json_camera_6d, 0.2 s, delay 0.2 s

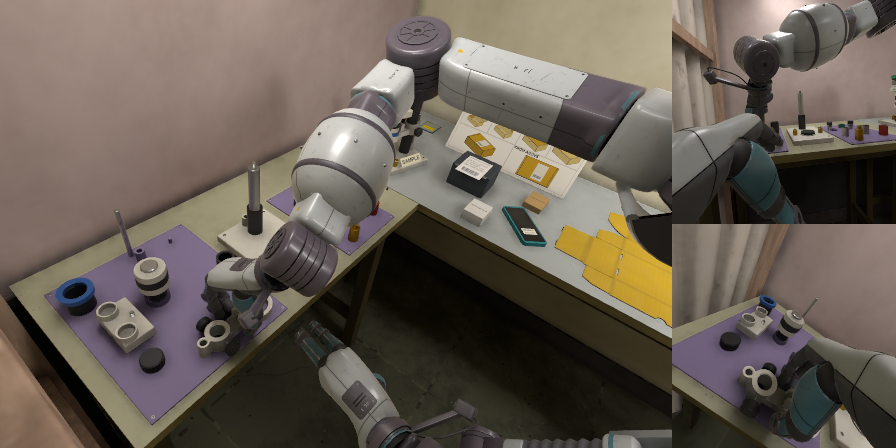R -184 172 700, -12 75 65, -81 -46 37, 46, tips 21 25 153, 33 91 154, 9 92 155. L 9 236 660, -15 10 98, 71 70 4, 119, tips 21 14 152, 30 -130 154, 6 -130 154. Base. Camera 636, 13 -75 -65
{"right": {"position": [-0.184, 0.172, 0.700], "rotation": [-0.577, 0.481, -0.660, -0.808, -0.457, 0.372], "gripper": 0.046, "thumb": [0.021, 0.025, 0.153], "index": [0.033, 0.091, 0.154], "middle": [0.009, 0.092, 0.155]}, "left": {"position": [0.009, 0.236, 0.660], "rotation": [0.685, -0.708, 0.173, 0.714, 0.700, 0.037], "gripper": 0.119, "thumb": [0.021, 0.014, 0.152], "index": [0.030, -0.130, 0.154], "middle": [0.006, -0.130, 0.154]}, "base": [0.000, 0.000, 0.000]}

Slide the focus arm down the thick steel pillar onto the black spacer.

{"right": {"position": [-0.185, 0.177, 0.704], "rotation": [-0.576, 0.479, -0.662, -0.807, -0.459, 0.371], "gripper": 0.045, "thumb": [0.021, 0.027, 0.153], "index": [0.033, 0.090, 0.154], "middle": [0.009, 0.089, 0.155]}, "left": {"position": [0.009, 0.235, 0.660], "rotation": [0.686, -0.707, 0.174, 0.713, 0.700, 0.038], "gripper": 0.119, "thumb": [0.021, 0.013, 0.152], "index": [0.030, -0.130, 0.154], "middle": [0.006, -0.130, 0.154]}, "base": [0.000, 0.000, 0.000]}
